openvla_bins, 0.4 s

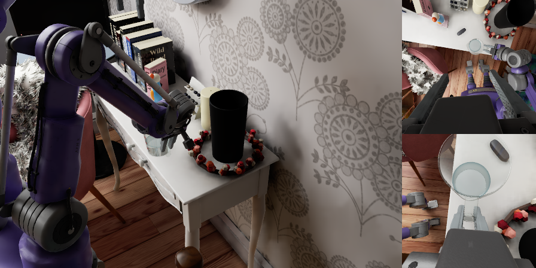R -111 41 1255, -21 49 84, 85 -34 41, 17. L -194 -342 1063, 3 79 61, 73 40 -56, 80. Camera 852, -3 -79 -61

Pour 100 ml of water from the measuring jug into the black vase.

126 101 112 128 128 128 0 128 128 128 128 128 128 255
